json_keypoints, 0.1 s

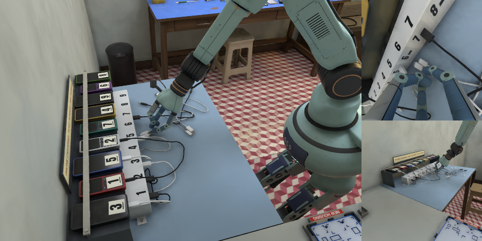R 540 -123 36, 63 12 -77, -76 -9 -64, 9, tips 0 13 124, 9 5 147, -13 8 147. Base. Camera 615 573 672, -18 -73 -66, -97 25 0
{"arm": {"points": [465.1, -137.4, 127.9, 551.8, -121.7, 45.1, 529.2, -124.2, 26.3], "thumb": [0.0, 12.6, 124.4], "index": [8.8, 5.3, 146.6], "middle": [-13.1, 7.8, 146.7]}, "base": [0.0, 0.0, 0.000]}

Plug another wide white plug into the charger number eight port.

{"arm": {"points": [486.4, -145.4, 123.4, 573.7, -130.5, 41.2, 550.9, -130.6, 22.3], "thumb": [0.0, 12.8, 124.0], "index": [8.6, 5.3, 146.5], "middle": [-13.1, 7.9, 146.6]}, "base": [-0.1, 0.0, 0.000]}
